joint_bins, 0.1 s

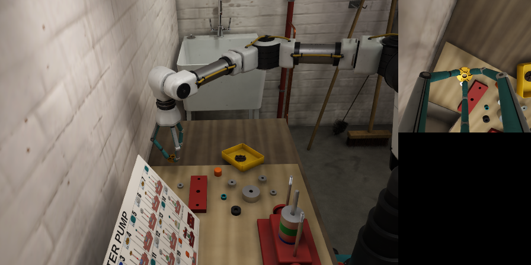R joints 91 22 -91 65 88 -88 -135, 735 -148 100, 0 0 -100, -100 2 0, 29, tips 0 -20 199, 19 11 200, -17 11 200. Torso joints 336. Camera 560 731 788, 7 -83 -56, -100 -5 -5

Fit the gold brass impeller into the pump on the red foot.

133 130 128 142 132 125 140 21 128 128 128 128 128 128 128 128 128 128
